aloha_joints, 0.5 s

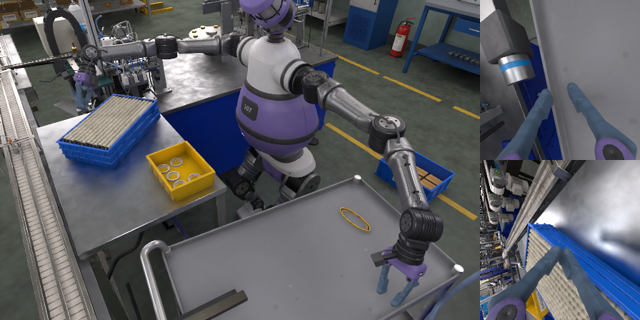R joints 93 22 -82 25 -63 65 -136, 783 -263 1048, 49 53 -70, -53 -46 -72, 0. L joints 71 89 -80 41 105 -65 -57, 339 874 906, 31 16 -94, -9 -98 -19, 27. Torso joints 203. Camera 885 1002 1699, -43 -64 -64, -83 56 0
[1.246, 1.545, -1.403, 0.707, 1.829, -1.132, -1.001, 0.27, 1.626, 0.389, -1.436, 0.434, -1.096, 1.127, -2.379, 0.00, 0.203]

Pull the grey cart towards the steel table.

[1.179, 1.367, -1.392, 0.302, 1.964, -1.145, -1.262, 0.27, 1.626, 0.389, -1.436, 0.434, -1.096, 1.127, -2.380, 0.00, 0.203]
